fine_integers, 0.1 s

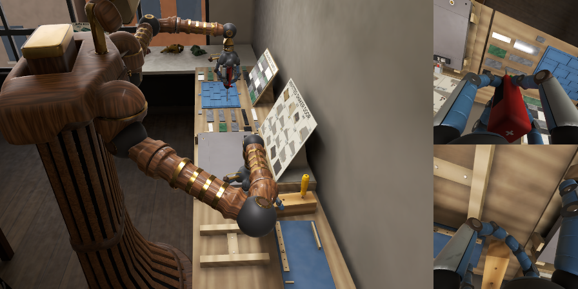R 529 -133 90, 0 -1 -100, 60 80 0, 5, tips 0 -12 163, 136 0 165, 0 12 164, -137 0 164. L 619 641 290, 0 1 -100, -83 56 1, 35, tips 0 30 176, 26 -1 176, -1 -25 176, -29 1 176. Base. Camera 181 -1121 1097, 17 80 -57, 98 -21 -1
52867,-13282,9023,9927,29779,-91,487,0,-1240,16313,13612,-15,16488,1,1208,16368,-13685,7,16447,61853,64145,28973,-14688,27739,234,3521,0,3027,17598,2594,-77,17576,-150,-2454,17598,-2884,78,17611,0,0,0

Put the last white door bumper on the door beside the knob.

51890,-8041,9263,9689,29932,53,0,0,-1021,16127,13620,-15,16479,5,890,16170,-13660,7,16465,61836,64125,29098,-14685,27734,230,2054,-100,820,16382,-704,42,15382,-150,537,15703,416,80,15516,4,7,2
